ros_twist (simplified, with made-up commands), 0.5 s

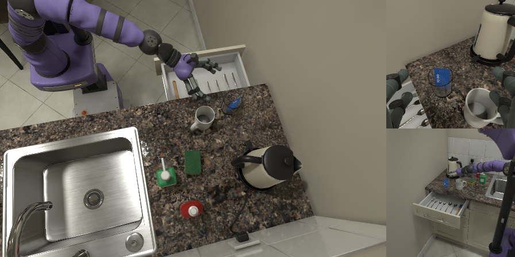R 437 657 352, 47 74 -48, 84 -54 -1, 114, tips 18 -65 147, 18 65 147, -18 65 147, -18 -65 147. Camera 795 459 1060, -27 13 -95, 22 97 7

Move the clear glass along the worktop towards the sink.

twist: {linear: {x: 0.035, y: 0.170, z: -0.106}, angular: {x: -0.08, y: 0.06, z: -0.33}}
gripper: {position: 0.114}
thumb: {thumb_x: 0.000, thumb_y: 0.000, thumb_z: 0.000}
index: {index_x: 0.000, index_y: 0.000, index_z: 0.000}
middle: {middle_x: 0.000, middle_y: 0.000, middle_z: 0.000}
ring: {ring_x: 0.000, ring_y: 0.000, ring_z: 0.000}
